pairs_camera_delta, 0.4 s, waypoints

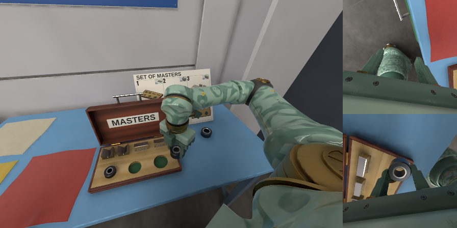R 17 133 424, 0 79 62, 76 40 -51, 47. L -403 303 185, 0 78 63, 36 -58 73, 70. Base. Head -38 38. Camera 1261, 0 -79 -62

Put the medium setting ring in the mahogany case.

R: position x=-129 y=+20 z=-15 rotation rx=-0.2 ry=-6.0 rz=-4.1 grip=-10 | L: position x=+0 y=+0 z=+0 rotation rx=+0.0 ry=+0.0 rz=-0.1 | base forward=+0 left=+0 turn_left=+0.0
